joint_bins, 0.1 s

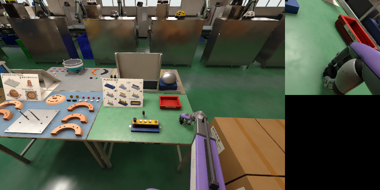R joints 14 73 147 36 -55 -70, 709 -65 24, 0 0 -100, 77 63 0, 22, tips 16 30 121, 21 67 123, 3 66 123, -12 62 120, -28 64 107. Torso joints 706. Base. Camera 39 185 894, 74 13 -66, 17 -98 0

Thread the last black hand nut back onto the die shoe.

128 130 126 127 127 130 19 128 127 128 128 128 128 128 128 128 128 128 128 128 128 128 128 128 128 128
